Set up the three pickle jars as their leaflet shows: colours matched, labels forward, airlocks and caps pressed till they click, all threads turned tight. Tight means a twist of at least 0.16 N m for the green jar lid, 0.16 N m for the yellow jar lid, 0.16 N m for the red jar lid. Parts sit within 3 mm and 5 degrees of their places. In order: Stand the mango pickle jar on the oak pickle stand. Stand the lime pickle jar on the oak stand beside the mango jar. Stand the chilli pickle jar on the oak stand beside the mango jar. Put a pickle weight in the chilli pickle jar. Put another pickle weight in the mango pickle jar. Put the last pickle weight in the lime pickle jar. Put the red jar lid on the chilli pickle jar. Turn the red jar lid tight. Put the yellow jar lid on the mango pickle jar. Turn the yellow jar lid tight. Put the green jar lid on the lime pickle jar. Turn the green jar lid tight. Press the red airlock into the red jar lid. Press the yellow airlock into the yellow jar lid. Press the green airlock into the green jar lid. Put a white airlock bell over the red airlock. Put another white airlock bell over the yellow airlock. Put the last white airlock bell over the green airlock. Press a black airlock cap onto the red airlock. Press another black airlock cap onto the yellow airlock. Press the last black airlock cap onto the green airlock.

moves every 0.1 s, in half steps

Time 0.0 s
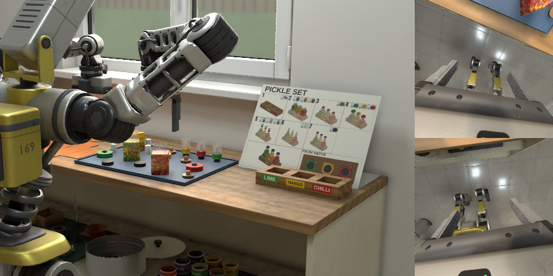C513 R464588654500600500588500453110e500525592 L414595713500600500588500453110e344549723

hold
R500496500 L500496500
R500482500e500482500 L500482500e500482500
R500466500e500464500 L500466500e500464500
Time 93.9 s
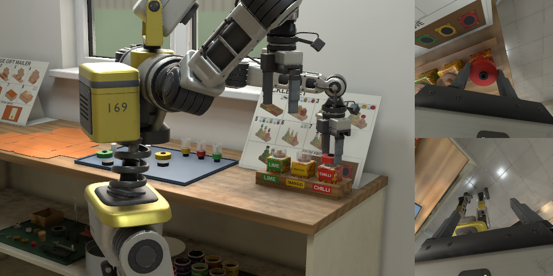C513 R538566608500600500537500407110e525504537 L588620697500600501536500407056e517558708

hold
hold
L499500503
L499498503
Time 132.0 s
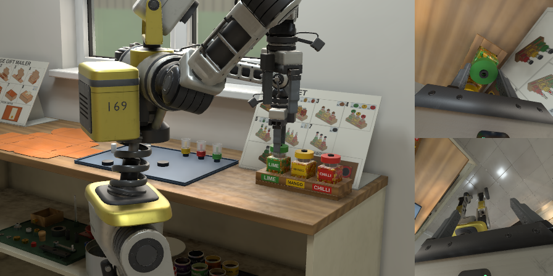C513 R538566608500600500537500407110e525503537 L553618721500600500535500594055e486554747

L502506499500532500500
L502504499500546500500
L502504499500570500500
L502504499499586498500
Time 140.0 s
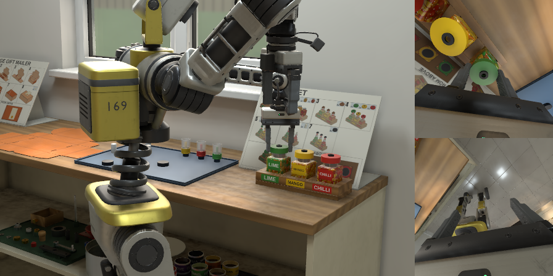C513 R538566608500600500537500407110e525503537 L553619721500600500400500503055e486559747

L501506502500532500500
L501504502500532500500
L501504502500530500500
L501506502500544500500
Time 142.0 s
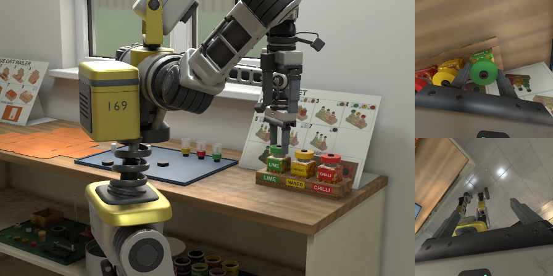C513 R538566608500600500537500407110e525503537 L553619721500600500459500591055e486559747

hold
L500502500500504500500
L500504500500524500500
L500506500500548500500
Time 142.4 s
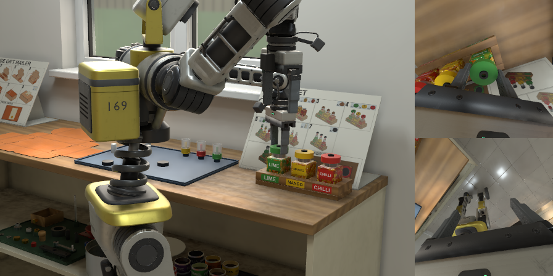C513 R538566608500600500537500407110e525503537 L553619721500600500470500595055e486559747

L500506500498570501500
L502506499498588501500
L502506499500596500500
L502506499500596500500
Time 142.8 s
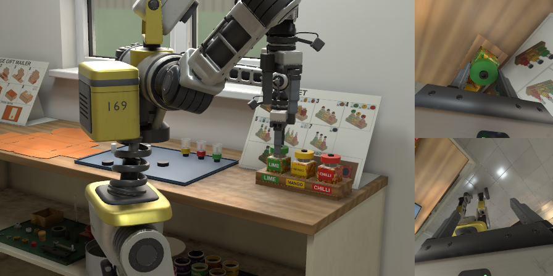C513 R538566608500600500537500407110e525503537 L553619721499600500534500594055e486559747

L502504499497596499500
L502504499497598499500
L501504497499598498500
L501504497500596500500
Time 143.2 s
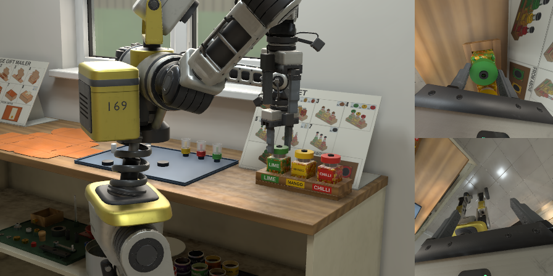C513 R538566608500600500537500407110e525503537 L553620721500600500587500548055e486558747

L501504497498596501500
L501504497498598501500
L499504498498598501500
L499506498498594501500
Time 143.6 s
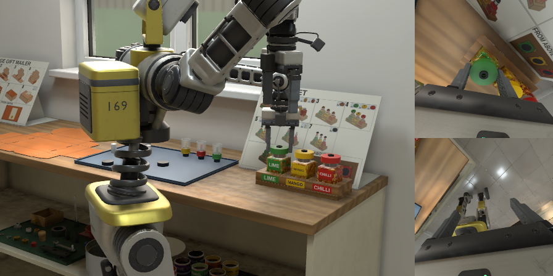C513 R538566608500600500537500407110e525503537 L553620721500600500598500479055e486558747

L499504498498580501500
L498504497498564501500
L498506497498558501500
L498506497498556501500
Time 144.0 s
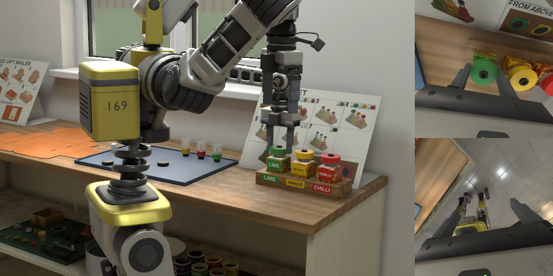C513 R538566608500600500537500407110e525503537 L553620721500600500576500435055e486558747

L498506497498556501500
L498506497498556501500
L496506498498556501500
L497506499498554501500
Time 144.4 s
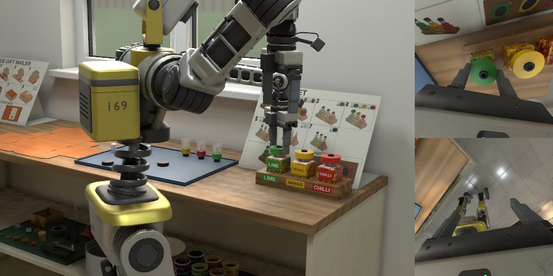C513 R538566608500600500537500407110e525503537 L553620721500600500544500410055e486558747

L499506498498542501500
L499506498498528501500
L499506498498522501500
L499506498498522501500
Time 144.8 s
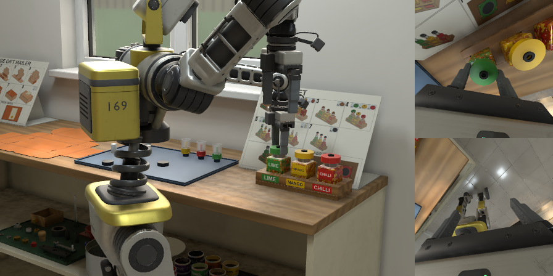C513 R538566608500600500537500407110e525503537 L553620721500600500525500403055e486558747

L499506498498520501500
L499506498498520501500
L500500500500500500500
hold
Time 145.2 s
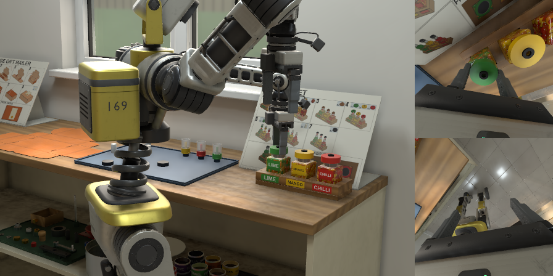C513 R538566608500600500537500407110e525503537 L553620721500600500520500402055e486558747

hold
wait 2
L501500502500500500500
L501500502500510500500
L501500502500518500500
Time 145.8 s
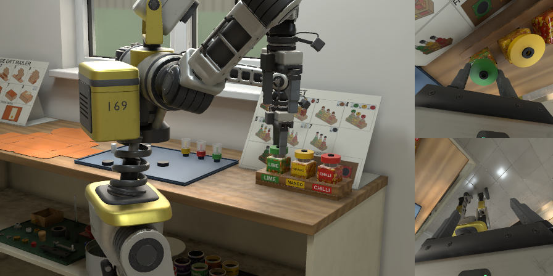C513 R538566608500600500537500407110e525503537 L553620721500600500517500401055e486558747

L500500500500522500500
L500500500500524500500
L497500499500518500500
hold
